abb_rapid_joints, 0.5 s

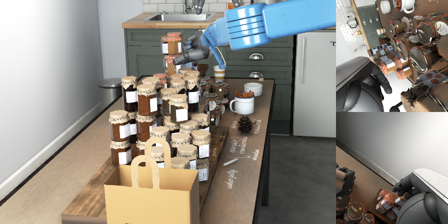R joints 52 58 -25 113 58 -96 32, 718 -419 464, 0 0 -100, 100 0 0, 136, tips 21 -15 175, 30 148 177, 6 149 178, -18 150 173, -40 147 146. L joints 80 13 -98 88 24 -32 -16, 852 -226 287, 90 -9 -43, 18 97 17, 17, tips 25 -39 154, 24 -94 156, 8 -61 105, -14 -57 94, -30 -56 85. Torso joints 465. Camera 423 1662 728, 23 -92 -31, -97 -23 -4
T_ROB_R: MoveAbsJ [51.8,57.7,-24.6,112.6,58.5,-95.5,32.1], vmax, fine, tool0;
T_ROB_R: g_MoveTo 136.3;
T_ROB_R: Set_thumb [21.2,-15.5,175.3];
T_ROB_R: Set_index [29.9,148.4,177.0];
T_ROB_R: Set_middle [5.6,149.1,178.0];
T_ROB_R: Set_ring [-17.8,149.7,172.7];
T_ROB_R: Set_little [-39.9,147.0,145.9];
T_ROB_L: MoveAbsJ [80.0,12.5,-97.6,88.0,24.0,-32.5,-16.3], vmax, fine, tool0;
T_ROB_L: g_MoveTo 17.1;
T_ROB_L: Set_thumb [24.5,-39.1,154.3];
T_ROB_L: Set_index [24.5,-93.7,156.3];
T_ROB_L: Set_middle [8.4,-61.3,105.0];
T_ROB_L: Set_ring [-14.3,-57.2,93.6];
T_ROB_L: Set_little [-30.2,-55.5,84.6];
Set_torso [465.2];

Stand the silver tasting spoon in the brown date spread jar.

T_ROB_L: MoveAbsJ [84.5,17.3,-96.3,101.6,25.9,-41.0,-13.7], vmax, fine, tool0;
T_ROB_L: g_MoveTo 17.3;
T_ROB_L: Set_thumb [24.6,-39.2,154.3];
T_ROB_L: Set_index [24.5,-93.3,156.1];
T_ROB_L: Set_middle [8.3,-61.5,105.4];
T_ROB_L: Set_ring [-14.4,-58.0,92.6];
T_ROB_L: Set_little [-29.7,-55.4,84.6];
